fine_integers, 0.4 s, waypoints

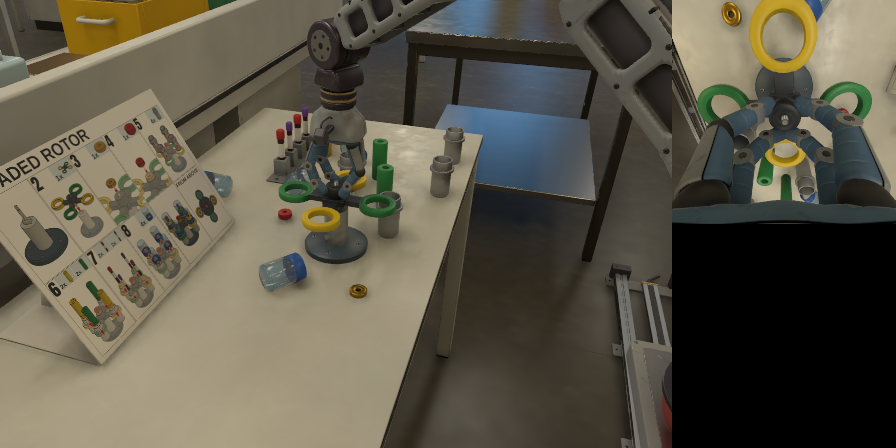R 872 -315 130, 1 1 -100, 100 -2 1, 19, tips 19 -16 146, 18 18 146, -18 4 145, -18 -2 144. Base. Camera 595 547 601, 26 -81 -52, -95 -31 0
87179,-31496,12967,-22399,-21994,-176,1866,1872,-1624,14622,1842,1842,14590,-1842,372,14503,-1842,-219,14376,0,0,0

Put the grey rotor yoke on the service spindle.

87204,-31497,12024,-22404,-22000,-187,369,1788,513,13568,1942,-1256,12995,-1842,-2262,12788,-1842,2152,12820,0,0,0
